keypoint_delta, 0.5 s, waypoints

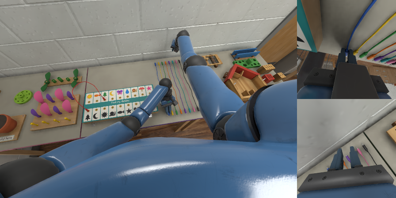R 222 643 793, 1 86 52, 96 14 -25, 23. L 140 745 280, 18 87 -45, 94 -2 33, 11. Base. Camera 768, 0 89 46, 100 0 0

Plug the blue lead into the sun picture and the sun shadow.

R411577465496461544499455560 L435424460503520591522527611 B500500500
